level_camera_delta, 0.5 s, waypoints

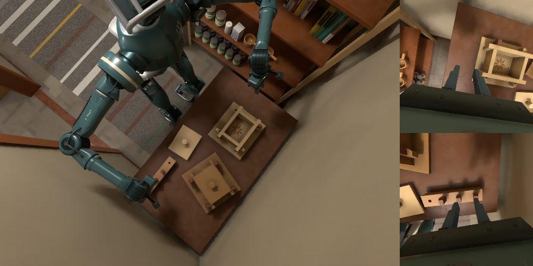R -230 1010 -129, 3 100 -6, -53 -4 -85, 34. L 285 949 336, 25 94 -24, -62 -3 -78, 32. Base. Camera 1152, 0 99 13, 100 0 0

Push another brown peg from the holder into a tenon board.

R477524480507514502500 L494486541500500501500 B500500500
